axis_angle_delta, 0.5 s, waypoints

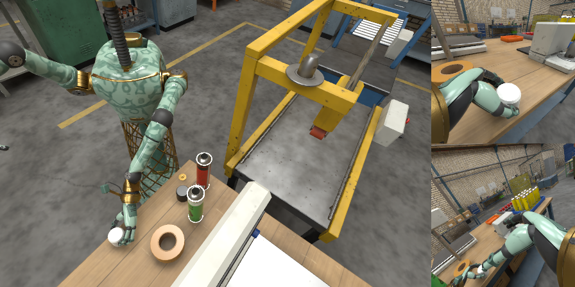R 458 -298 307, 35 88 -33, 93 -36 4, 81, tips 13 -10 103, 18 89 104, 3 90 105. L 589 -42 35, 39 -59 -71, -84 -55 0, 49, tips 13 -7 105, 18 -67 106, 4 -69 106. Camera 826 193 793, -61 15 -78, 14 99 7

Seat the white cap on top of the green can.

right position: 0.0 0.0 0.0; rotation: -0.51 -0.86 -0.01 0.1
left position: -0.1 -0.1 -0.1; rotation: -0.65 -0.76 -0.02 0.1; gripper: 3.1; thumb: 0.0 -1.2 -0.1; index: 0.0 0.9 -0.1; middle: 0.0 0.4 -0.1
